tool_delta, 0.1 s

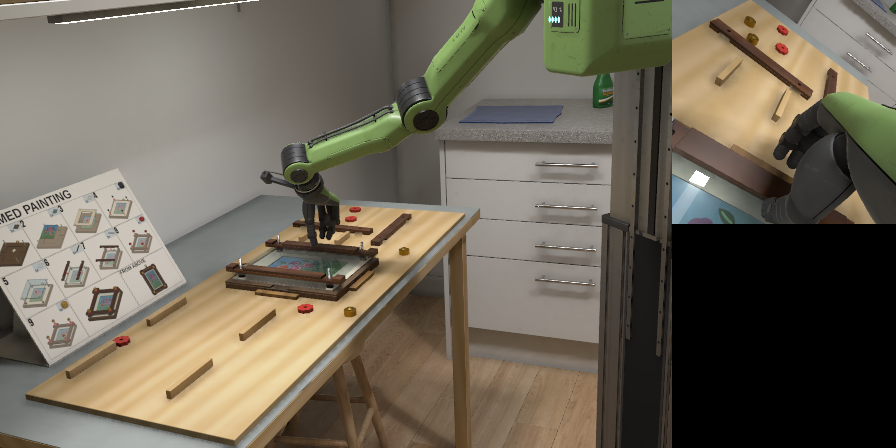R -79 573 1725, -3 100 -2, 46 3 89, 38, tips 15 20 125, 24 73 126, 6 73 125, -10 40 66. Base. Camera 648, -2 30 95, 100 7 0

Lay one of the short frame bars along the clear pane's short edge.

R501499477497500500499t500501500i500500500m500500500r500500500 B500500500
